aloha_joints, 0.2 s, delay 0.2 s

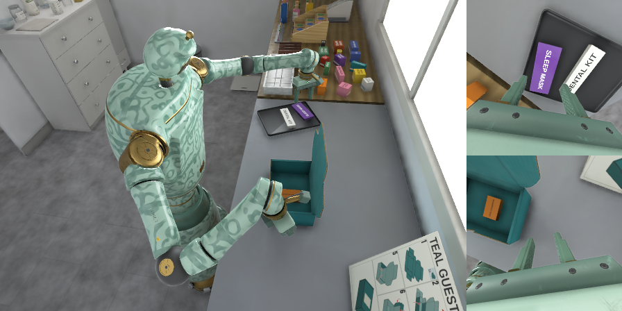R joints 61 53 -37 113 112 -118 49, 515 -273 151, 26 20 -94, 58 -82 -1, 39. L joints 63 55 -38 74 110 -128 -4, 539 481 88, 0 0 -100, -83 -56 0, 66. Torso joints 265. Base. Camera 510 -737 927, -20 67 -72, 98 21 -7
[1.106, 0.967, -0.659, 1.300, 1.928, -2.241, -0.062, 0.60, 1.059, 0.933, -0.648, 1.969, 1.957, -2.068, 0.863, 0.35, 0.265, 0.000, 0.000, 0.000]

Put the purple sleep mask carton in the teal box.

[1.023, 0.922, -0.611, 1.262, 1.811, -2.152, -0.145, 0.60, 1.057, 0.932, -0.647, 1.968, 1.954, -2.067, 0.861, 0.35, 0.266, 0.000, 0.000, 0.000]
